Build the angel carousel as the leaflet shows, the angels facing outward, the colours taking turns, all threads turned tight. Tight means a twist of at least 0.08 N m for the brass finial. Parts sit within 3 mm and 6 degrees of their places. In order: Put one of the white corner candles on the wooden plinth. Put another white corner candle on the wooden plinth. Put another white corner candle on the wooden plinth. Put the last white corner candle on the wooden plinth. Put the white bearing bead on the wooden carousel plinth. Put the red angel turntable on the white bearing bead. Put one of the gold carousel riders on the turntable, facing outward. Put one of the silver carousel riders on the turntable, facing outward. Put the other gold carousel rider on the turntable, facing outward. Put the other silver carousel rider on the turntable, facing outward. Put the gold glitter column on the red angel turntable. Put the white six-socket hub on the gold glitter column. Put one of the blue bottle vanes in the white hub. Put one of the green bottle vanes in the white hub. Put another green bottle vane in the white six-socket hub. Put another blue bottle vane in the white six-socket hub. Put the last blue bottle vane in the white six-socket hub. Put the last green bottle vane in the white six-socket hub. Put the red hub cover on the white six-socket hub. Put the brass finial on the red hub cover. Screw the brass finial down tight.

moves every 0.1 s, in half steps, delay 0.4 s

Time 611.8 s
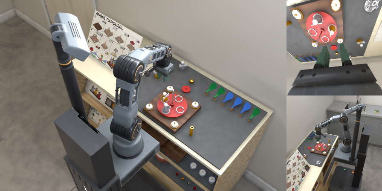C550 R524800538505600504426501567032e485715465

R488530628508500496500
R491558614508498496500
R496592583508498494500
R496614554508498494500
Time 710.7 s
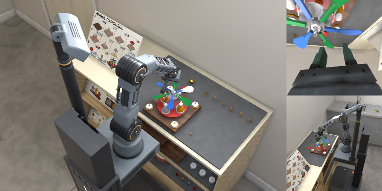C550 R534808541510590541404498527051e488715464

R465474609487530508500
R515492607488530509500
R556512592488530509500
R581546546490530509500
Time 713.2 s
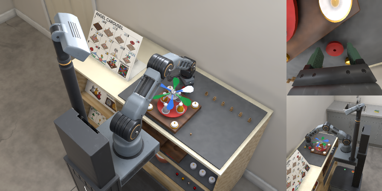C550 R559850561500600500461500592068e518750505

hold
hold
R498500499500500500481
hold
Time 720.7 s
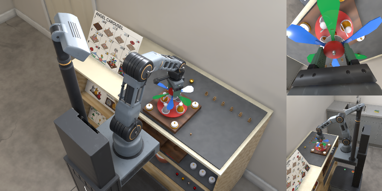C550 R538816524499600500461500592056e494717471

R506460508500498500478
R520452533500492500500
R538454565500486500500
R558462593500480500500
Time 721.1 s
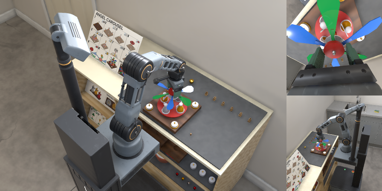C550 R538815524499600500461500592063e494717471

R567472609500476500500
R571494617501474498500
R569518616501474498500
R560558600501474498500
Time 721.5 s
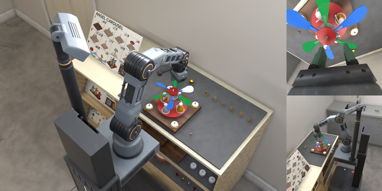C550 R544805533499600500455500589046e495718472

R549594581500474500500
R539618563502474501500
R532626552503474499500
R526622545503476499500
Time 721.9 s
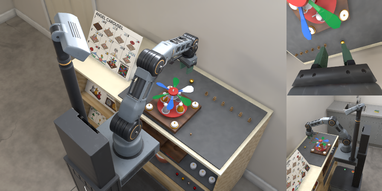C550 R558805557499600499439500579041e508730490

R524612540501480498500
R516586527501486498500
R508560513503490499500
R502530505
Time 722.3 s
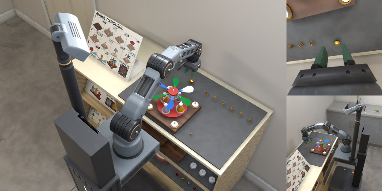C550 R566829569499600499426500567041e518749504

hold
hold
hold
hold
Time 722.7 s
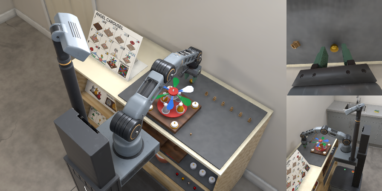C550 R568845574500600500419500559041e522764511

R508510507
R515522512
R513532511
R506530506
R501518503
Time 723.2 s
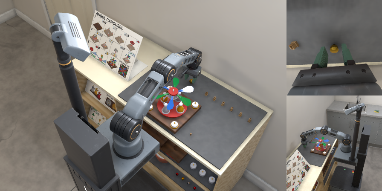C550 R569846575500600500419500559041e522765511

R500508500
hold
R500500500500500500481
hold
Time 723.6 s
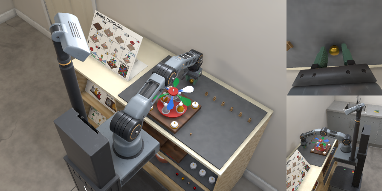C550 R571852576500600500419500559041e524772513

hold
hold
hold
hold
hold
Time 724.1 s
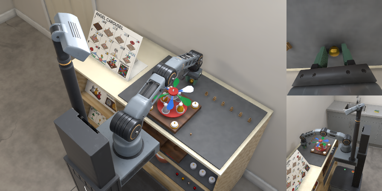C550 R571852577500600500419500559041e524772513

hold
R500500500500500500495
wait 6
R500482500
R499464497
R493444489
R487434476
R477412462
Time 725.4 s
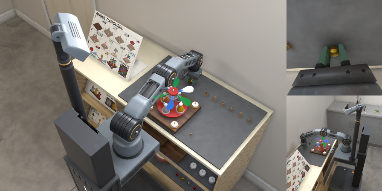C550 R571852577500600500419500559027e524772513

R469394451
R461388437
R454396426
R444412412
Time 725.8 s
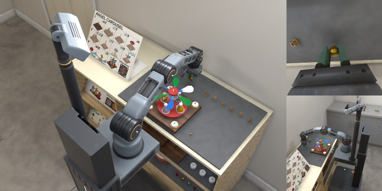C550 R569842574500600500419500559027e522763510

R438430401
R433450391
R430464388
R432470393
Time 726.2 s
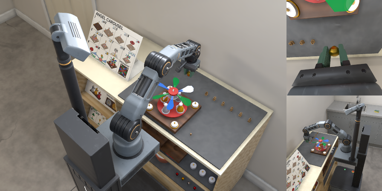C550 R562821562501600501419500559027e514740499

R441474404
R460486435
R479500465
R492504487
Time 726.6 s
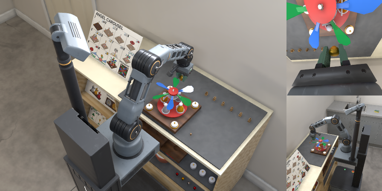C550 R548809540501600501419500559027e501722480

hold
hold
hold
hold
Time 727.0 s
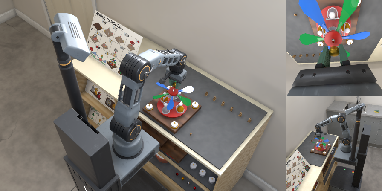C550 R539806526500600500419500559027e492716468

R500500500
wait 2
R494502494
R490504488
R491504488
R498506495
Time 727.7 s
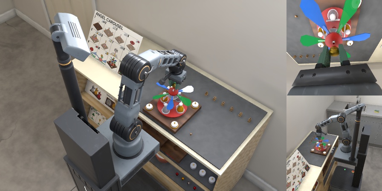C550 R539806526500600500419500559027e492716468

R500508500
R500508500
R500508500
R500510500
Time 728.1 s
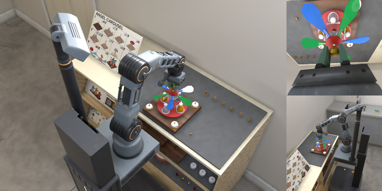C550 R538807524500600500419500559027e491716467

hold
R500502500
hold
hold
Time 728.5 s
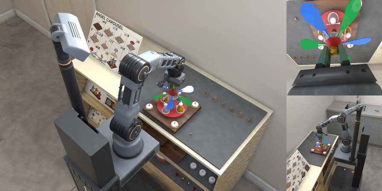C550 R538809524500600500419500559027e491716467

R500500500500540500500
R500502500500582500500
R500502500500600500500
R500502500500600500500
R500502500500602500500
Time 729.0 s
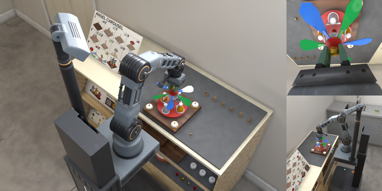C550 R538809524500600500419500559027e492716468

R500502500500602500500
R499502502500602500500
R499502502500602500500
R499502502500602500500
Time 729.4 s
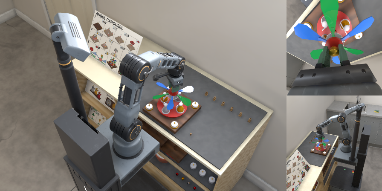C550 R538809524500600500471500596027e492716468

R499502502500602500500
R499502502500602500500
R499502502498602499500
R499502502498602499500
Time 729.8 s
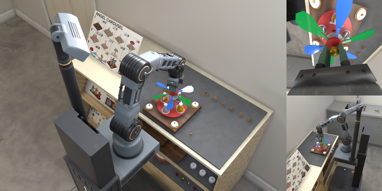C550 R538810524500600500543500590027e492716468

R501502503500600500500
R501502503500600500500
R501502503501594498500
R501502503501562498500
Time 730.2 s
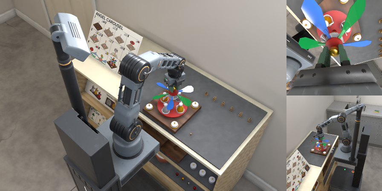C550 R538810523500600500592500538027e492716468

hold
hold
hold
R500500500500500500500
